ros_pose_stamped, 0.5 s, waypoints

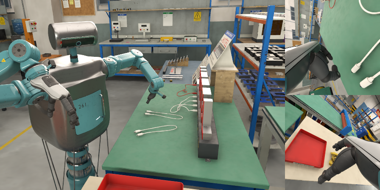R 416 -355 371, 0 0 -100, 100 0 0, 96, tips 15 -12 123, 21 106 124, 4 106 125. L 168 517 63, -48 -18 -86, 34 -94 0, 12, tips 17 -28 106, 18 -66 108, 6 -44 75. Base. Camera 978 -740 675, -53 78 -35, 83 55 -3
right_pose: {position: {x: 0.4165, y: -0.3547, z: 0.3706}, orientation: {x: 0.707, y: 0.707, z: 0.000, w: 0.000}}
right_gripper: {position: 0.0960}
right_thumb: {thumb_x: 0.0150, thumb_y: -0.0120, thumb_z: 0.1231}
right_index: {index_x: 0.0212, index_y: 0.1056, index_z: 0.1243}
right_middle: {middle_x: 0.0041, middle_y: 0.1063, middle_z: 0.1253}
left_pose: {position: {x: 0.1681, y: 0.5171, z: 0.0631}, orientation: {x: 0.950, y: 0.164, z: -0.263, w: 0.047}}
left_gripper: {position: 0.0118}
left_thumb: {thumb_x: 0.0172, thumb_y: -0.0281, thumb_z: 0.1060}
left_index: {index_x: 0.0175, index_y: -0.0658, index_z: 0.1075}
left_middle: {middle_x: 0.0062, middle_y: -0.0439, middle_z: 0.0746}
base: {forward: 0.0000, left: 0.0000, turn_left: 0.000}

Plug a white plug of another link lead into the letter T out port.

right_pose: {position: {x: 0.4159, y: -0.3546, z: 0.3708}, orientation: {x: 0.707, y: 0.707, z: 0.000, w: 0.000}}
left_pose: {position: {x: 0.1676, y: 0.5173, z: 0.0632}, orientation: {x: 0.950, y: 0.164, z: -0.262, w: 0.047}}
left_gripper: {position: 0.0120}
left_thumb: {thumb_x: 0.0172, thumb_y: -0.0280, thumb_z: 0.1060}
left_index: {index_x: 0.0182, index_y: -0.0656, index_z: 0.1075}
left_middle: {middle_x: 0.0059, middle_y: -0.0440, middle_z: 0.0748}
base: {forward: 0.0154, left: -0.0612, turn_left: -0.039}
